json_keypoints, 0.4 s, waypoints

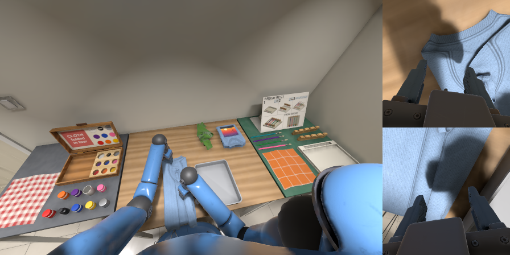R 327 -33 73, 0 5 -100, 54 -84 -4, 69. L 550 73 63, 1 -3 -100, -53 -85 2, 61. Base. Camera 108 -14 845, 66 -12 -74, -18 -98 0
{"right": {"points": [327.0, -39.0, 193.1, 303.0, 4.0, 75.1, 350.5, -70.7, 71.4]}, "left": {"points": [549.0, 76.7, 183.4, 528.6, 38.4, 64.4, 571.1, 107.0, 62.4]}, "base": [0.0, 0.0, 0.000]}

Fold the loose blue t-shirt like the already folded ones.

{"right": {"points": [406.6, -59.7, 194.9, 372.3, -27.0, 76.7, 439.6, -79.8, 73.5]}, "left": {"points": [551.3, 97.5, 184.2, 521.5, 66.6, 65.8, 581.1, 115.0, 63.0]}}
